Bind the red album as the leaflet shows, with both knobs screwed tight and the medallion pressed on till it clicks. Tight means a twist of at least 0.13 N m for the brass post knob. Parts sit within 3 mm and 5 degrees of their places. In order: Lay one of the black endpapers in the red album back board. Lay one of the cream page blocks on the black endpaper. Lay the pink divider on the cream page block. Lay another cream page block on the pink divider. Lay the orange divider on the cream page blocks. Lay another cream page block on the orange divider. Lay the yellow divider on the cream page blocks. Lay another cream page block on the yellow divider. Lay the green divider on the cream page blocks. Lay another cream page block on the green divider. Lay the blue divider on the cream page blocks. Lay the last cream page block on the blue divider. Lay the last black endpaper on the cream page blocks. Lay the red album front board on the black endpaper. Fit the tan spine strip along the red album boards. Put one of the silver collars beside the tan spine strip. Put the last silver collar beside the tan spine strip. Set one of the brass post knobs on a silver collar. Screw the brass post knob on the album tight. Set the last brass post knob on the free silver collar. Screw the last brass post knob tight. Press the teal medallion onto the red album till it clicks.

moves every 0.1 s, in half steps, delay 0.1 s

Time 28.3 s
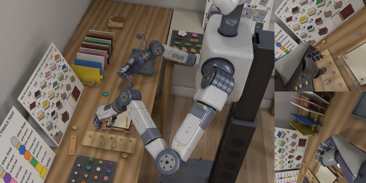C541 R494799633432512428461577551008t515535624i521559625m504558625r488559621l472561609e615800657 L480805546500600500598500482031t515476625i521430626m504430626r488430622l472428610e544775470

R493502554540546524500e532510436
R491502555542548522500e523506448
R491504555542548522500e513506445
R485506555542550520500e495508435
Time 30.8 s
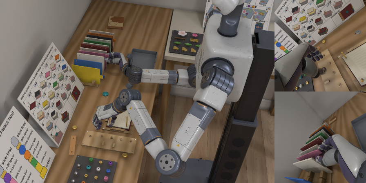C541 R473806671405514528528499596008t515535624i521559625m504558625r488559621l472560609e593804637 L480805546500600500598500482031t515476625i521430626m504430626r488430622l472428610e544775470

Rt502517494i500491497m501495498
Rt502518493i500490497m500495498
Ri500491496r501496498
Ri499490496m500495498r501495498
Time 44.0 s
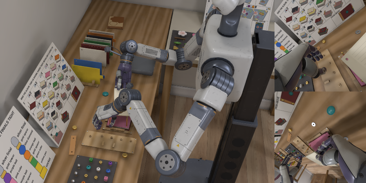C541 R492798597493510401486598511000t515539624i521554625m504554624r488554622l473552610e576795660 L480805546500600500598500482031t515476625i521430626m504430626r488430622l472428610e543775470

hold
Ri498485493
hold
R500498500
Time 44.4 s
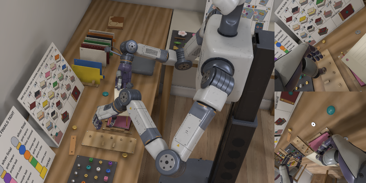C541 R492798597493510401486598511000t514539624i519554625m504554624r488553622l473552610e576795660 L480805546500600500598500482031t515476625i521430626m504430626r488430622l472428610e544775470

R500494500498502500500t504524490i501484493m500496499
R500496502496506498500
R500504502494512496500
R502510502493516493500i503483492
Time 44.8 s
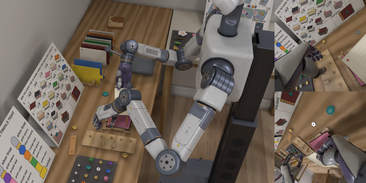C541 R492797597490509401487599510000t513539624i516554625m504554625r488553621l473552610e577795660 L480805546500600500598500482031t515476625i521430626m504430626r488430622l472428610e544775470

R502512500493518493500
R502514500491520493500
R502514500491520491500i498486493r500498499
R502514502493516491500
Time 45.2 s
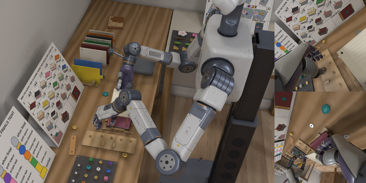C541 R492799597478504402493600506000t515538624i523553625m504554625r488554622l473552610e581798658 L480805546500600500598500482031t515476625i521430626m504430626r488430622l472428610e544775470

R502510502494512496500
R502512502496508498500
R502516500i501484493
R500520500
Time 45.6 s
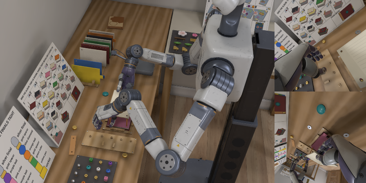C541 R492802598471502404497600503000t514539624i519554625m504554625r488553622l473552610e586799656 L480805546500600500598500482031t515476625i521430626m504430626r488430622l472428610e544775470

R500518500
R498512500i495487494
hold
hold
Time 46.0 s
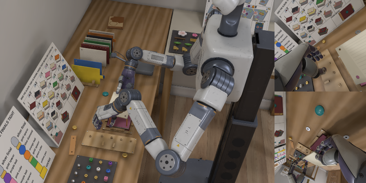C541 R492805598471502404497600503000t516539624i523554625m504554625r488554622l473552610e587800655 L480805546500600500598500482031t515476625i521430626m504430626r488430622l472428610e544775470

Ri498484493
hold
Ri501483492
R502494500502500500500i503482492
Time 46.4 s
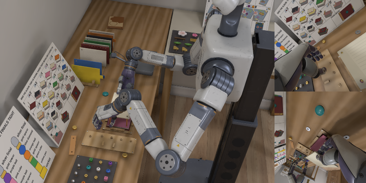C541 R492805598471502404497600503000t513540624i516554625m504554625r488553621l473552610e587800655 L480805546500600500598500482031t515476625i521430626m504430626r488430622l472428610e544775470

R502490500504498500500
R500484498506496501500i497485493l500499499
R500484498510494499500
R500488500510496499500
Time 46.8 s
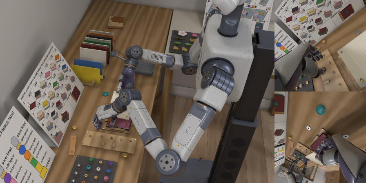C541 R492803597473504404496600506000t516539625i525553625m504554625r488554622l473551609e585799656 L480805546500600500598500482031t515476625i521430626m504430626r488430622l472428610e544775470

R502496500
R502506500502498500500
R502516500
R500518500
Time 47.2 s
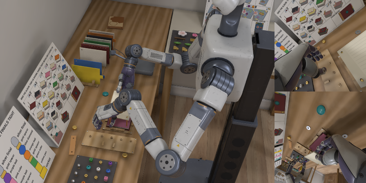C541 R493803597475509404497599510000t516539625i525553625m504554625r488554622l473551609e583799657 L480805546500600500598500482031t515476625i521430626m504430626r488430622l472428610e544775470

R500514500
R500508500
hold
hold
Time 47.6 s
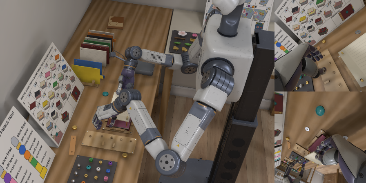C541 R493805597475509404497599510000t516539625i525553625m504554625r487554622l473551609e584799657 L480805546500600500598500482031t515476625i521430626m504430626r488430622l472428610e544775470

hold
R498510500i495485493
R500522500t501519492i495487494m500497498
R500534500t500506498i499496498m500499499r500499500
R500538500502498498500t500499500i503501500m500501500r500501500l500501500
